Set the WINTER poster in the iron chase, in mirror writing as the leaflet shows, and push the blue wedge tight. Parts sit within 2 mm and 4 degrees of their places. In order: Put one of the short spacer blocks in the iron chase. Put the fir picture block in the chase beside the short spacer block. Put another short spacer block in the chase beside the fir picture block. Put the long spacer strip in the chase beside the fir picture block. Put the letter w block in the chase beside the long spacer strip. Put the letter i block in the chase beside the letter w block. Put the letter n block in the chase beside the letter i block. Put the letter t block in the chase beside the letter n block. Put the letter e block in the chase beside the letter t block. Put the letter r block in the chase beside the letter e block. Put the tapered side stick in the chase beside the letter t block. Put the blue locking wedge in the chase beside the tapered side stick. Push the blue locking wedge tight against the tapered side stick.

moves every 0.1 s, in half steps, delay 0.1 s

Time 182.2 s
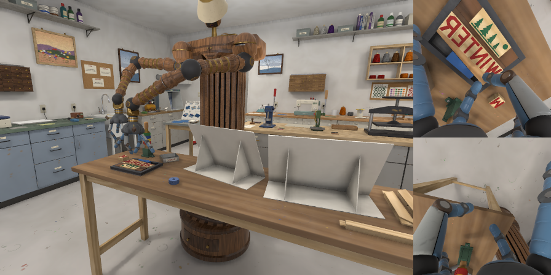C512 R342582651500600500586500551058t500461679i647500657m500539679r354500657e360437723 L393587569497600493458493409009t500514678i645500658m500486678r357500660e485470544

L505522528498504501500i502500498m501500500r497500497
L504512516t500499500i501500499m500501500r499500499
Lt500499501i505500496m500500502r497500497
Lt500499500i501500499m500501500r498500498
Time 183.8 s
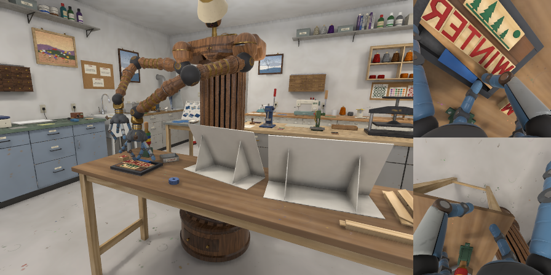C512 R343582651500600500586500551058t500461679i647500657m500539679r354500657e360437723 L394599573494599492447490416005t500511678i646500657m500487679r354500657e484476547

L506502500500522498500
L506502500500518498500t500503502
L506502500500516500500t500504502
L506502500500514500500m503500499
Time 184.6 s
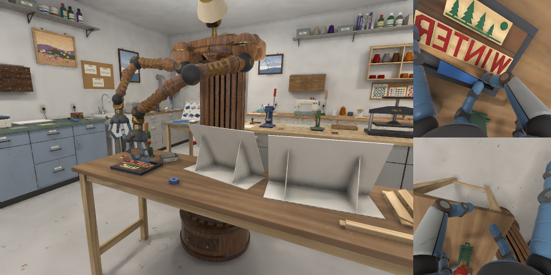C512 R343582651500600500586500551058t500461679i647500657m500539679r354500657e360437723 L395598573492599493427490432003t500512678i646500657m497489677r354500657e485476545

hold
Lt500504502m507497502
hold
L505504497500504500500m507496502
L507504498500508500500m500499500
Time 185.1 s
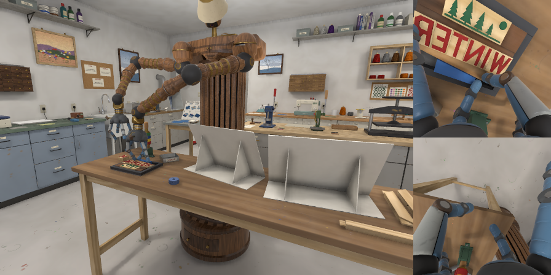C512 R342582651500600500586500551058t500461679i647500657m500539679r354500657e360437723 L395598573492599493427490432005t500513679i646500657m502488679r354500657e485476545

L507504498500510500500m497500500
L504504499500508498500m496501500
L504504499500506498500
hold
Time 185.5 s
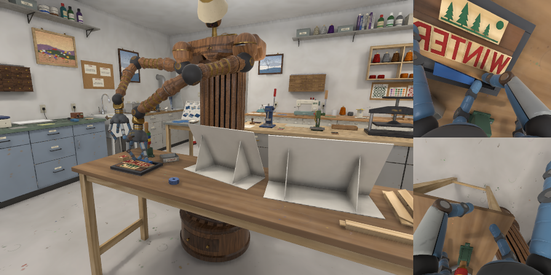C512 R343582651500600500586500551058t500461679i647500657m500539679r354500657e360437723 L395598573492599494423490438006t500512678i646500657m501487679r354500657e486476545

Lt500504503
hold
L504504501502496500500
L503502503502488500500e491502510
L501500504500480500500
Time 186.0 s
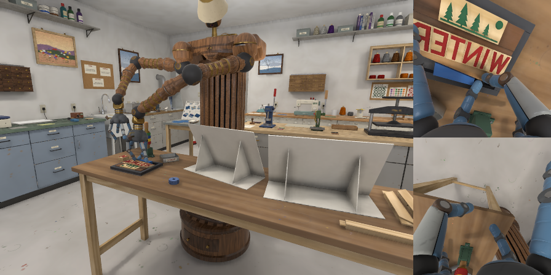C512 R343582651500600500586500551058t500461679i647500657m500539679r354500657e360437723 L395598573491599494423489437005t500512679i646500657m500487679r354500657e486476544

L501494504498478500500
L504486501498482501500t500504501
L520482493497486503500t500501500
L542480482497486505500t500497498
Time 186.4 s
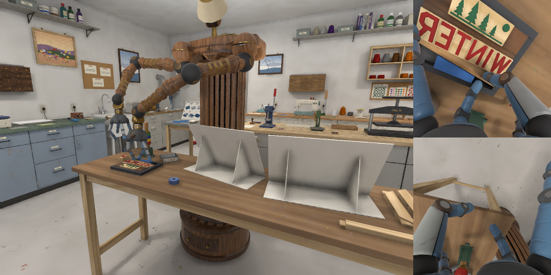C512 R342582651500600500586500551058t500461679i647500657m500539679r354500657e360437723 L395597573492599492433488427009t500516681i646500657m500487679r354500657e485474545

L564488467497486503500e534476457
L583496457498488501500e543478451
L586500454496490501500e552482449
L581500459498490501500e551490455
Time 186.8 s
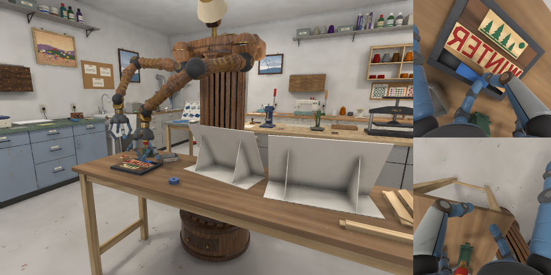C512 R343581651500600500586500551058t500461679i647500657m500539679r354500657e360437723 L408595566490599488441485421007t500514679i646500657m500487679r354500657e494468535

L561500470498492501500e537492468
L540498481e521494483
L520500493
hold
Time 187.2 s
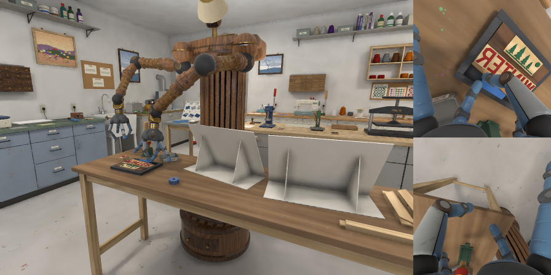C512 R343582651500600500586500551058t500461679i647500657m500539679r354500657e360437723 L421595560489598486446482418006t500513679i646500657m500487679r354500657e503466527

hold
L502498500
L502500499500498500500
L502506499498498500500
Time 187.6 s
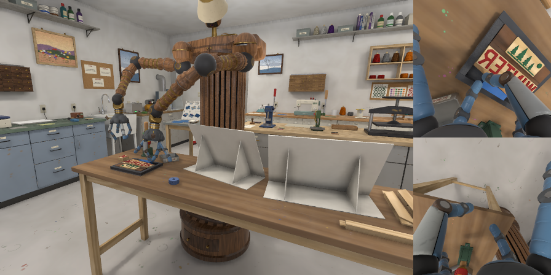C512 R342582651500600500586500551058t500461679i647500657m500539679r354500657e360437723 L422595559490598486446482418006t500513679i646500657m500487679r354500657e503466526

L500514498496498501500
L500516500
L501512502
L497506505
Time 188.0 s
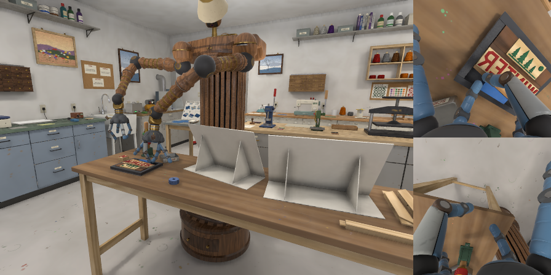C512 R342582651500600500586500551058t500461679i647500657m500539679r354500657e360437723 L422598558490598484447481418006t500513679i646500657m500487679r354500657e502468527

L490502508
L492502508
L497504503
L501504502500494500500
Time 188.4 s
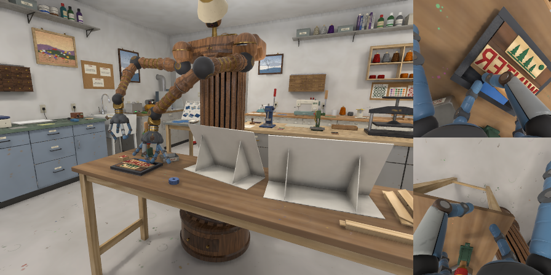C512 R343582651500600500586500551058t500461679i647500657m500539679r354500657e360437723 L420599560490598484447481418006t500513679i646500657m500487679r354500657e501469529

L501504502500488500500
L501504502502488500500
L501504502502488500500
hold
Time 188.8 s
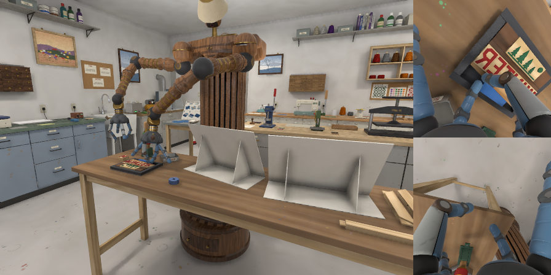C512 R343582651500600500586500551058t500461679i647500657m500539679r354500657e360437723 L419599560491598483452480414005t500512678i646500657m500487679r354500657e500470529

hold
L504504501500494498500t500502501
L504504501500490498500e492506508
L504504501500490500500
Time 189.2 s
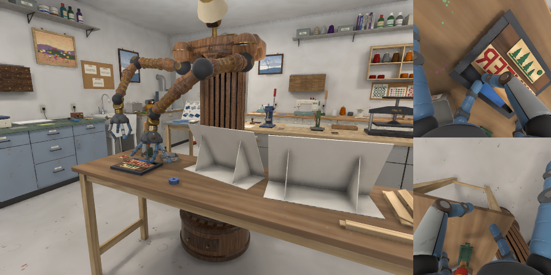C512 R343582651500600500586500551058t500461679i647500657m500539679r354500657e360437723 L419599560491598483456480412005t500512678i646500657m500487679r354500657e500471530

L504504501500490500500
L503504503502490500500
L503504503502492500500t500503502
L504504501500494500500m499500499
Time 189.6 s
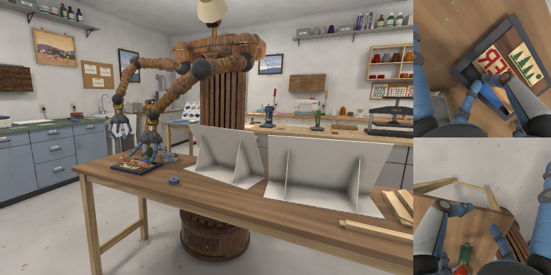C512 R342582651500600500586500551058t500461679i647500657m500539679r354500657e360437723 L419599560493598482464480409005t500512678i646500657m501487679r354500657e499471530

Lm498500499
hold
Lt500503502
hold
Lt500504502m497499501
L504504501502496499500
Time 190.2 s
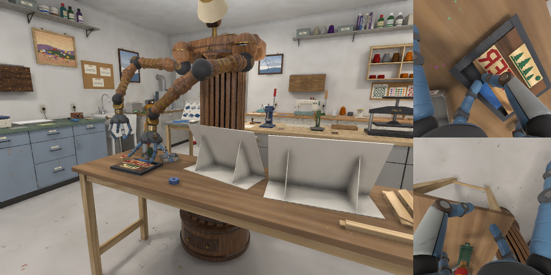C512 R343582651500600500586500551058t500461679i647500657m500539679r354500657e360437723 L419599560493598481466480408004t500512679i646500657m501488678r354500657e499471531

hold
L502506500500496500500
L502506500500496500500m497499501
Lt500504502
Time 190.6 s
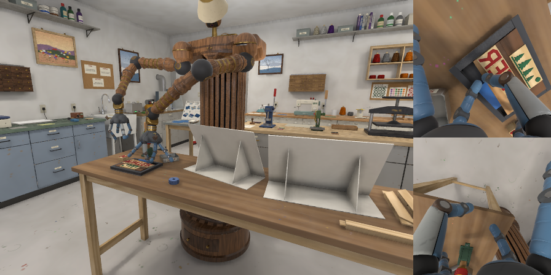C512 R343582651500600500586500551058t500461679i647500657m500539679r354500657e360437723 L419599560494598481468480407005t500512679i646500657m501488679r354500657e499471531

Lm496499501
Lt500504502
hold
L504504499500508500500m495499500
L507504498500518500500m495498500e500494498
L509498496502518500500
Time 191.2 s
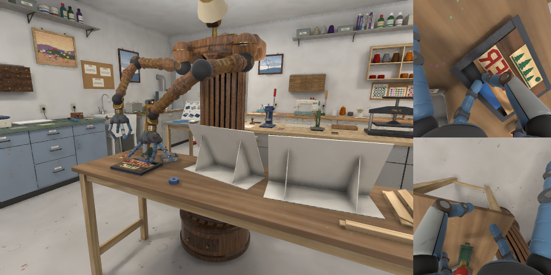C512 R343582651500600500586500551058t500461679i647500657m500539679r354500657e360437723 L419599560494598481467480408005t500513679i646500657m500488679r354500657e499471531

L511490497502512499500t500505502m497497500
L500472494507504496500t500510501m499491500
L480452489514500493500t500514499m502488500
L449440481516500494500t500513498m503485500
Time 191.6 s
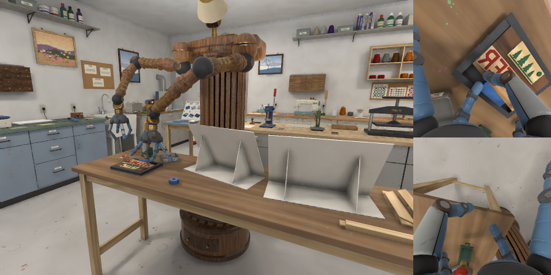C512 R342582651500600500586500551058t500461679i647500657m500539679r354500657e360437723 L420597559493598484458482411011t500517680i646500657m496486679r354500657e501468529

L420440475512500495500t500513499m503483501e466492527
L402442473510500494500t500512500m502484501e445496546
L396442471507500496500
L406444472507500498500
